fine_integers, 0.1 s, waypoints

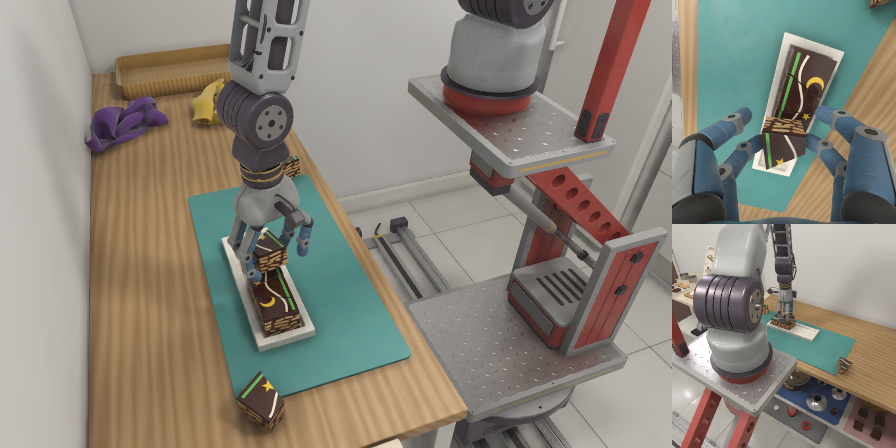R 642 140 98, -2 -2 -100, 95 33 -3, 70, tips 18 -43 147, 18 43 147, -18 30 147, -18 -29 147. Base. Camera 758 756 651, -27 -74 -62, -94 34 0
64222,14010,9845,-18195,-25527,433,7035,1842,-4320,14696,1842,4315,14683,-1842,2973,14702,-1842,-2950,14693,0,0,0

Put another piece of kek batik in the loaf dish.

65315,11204,9731,-21105,-23295,217,6996,1842,-4401,14696,1842,4280,14682,-1842,2017,14499,-1842,-2002,14489,0,5,-2
